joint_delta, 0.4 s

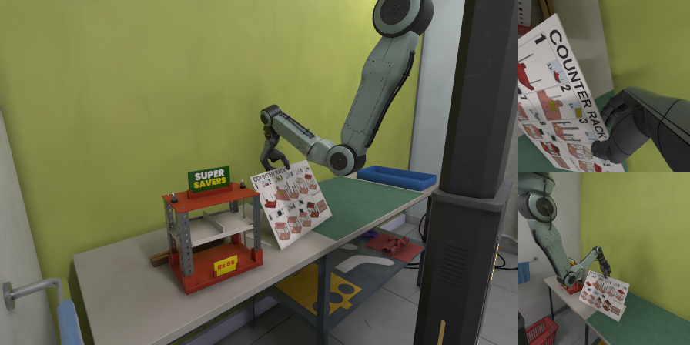R joints -2 13 107 -24 -100 -33, 562 -86 258, -28 -59 -76, 88 15 -44, 40, tips 19 26 149, 30 85 150, 8 85 150, -13 49 79. Torso joints 831. Base. Camera -204 792 528, 70 -67 -24, -70 -72 -2

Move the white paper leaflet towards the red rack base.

R544513597597498467499t500500499i500500500m500499500r500500500 B500500500
